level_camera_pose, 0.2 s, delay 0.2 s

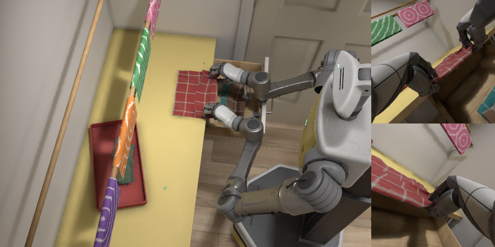R 131 1675 1134, -54 79 30, -69 -62 38, 15, tips 16 35 134, 25 65 136, 7 67 136, -11 61 132. L 108 1674 948, -51 79 34, 65 62 -44, 16, tips 16 -34 134, 25 -66 135, 6 -66 136, -11 -61 132. Base. Camera 2441, 0 88 47, 100 0 0
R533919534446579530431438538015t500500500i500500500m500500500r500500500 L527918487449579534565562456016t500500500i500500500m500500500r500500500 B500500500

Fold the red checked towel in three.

R532918534446579530431439538000t501506500i500491500m500492500r500491500 L526918488449579534565562456003t501495500i500507500m500508499r500509500
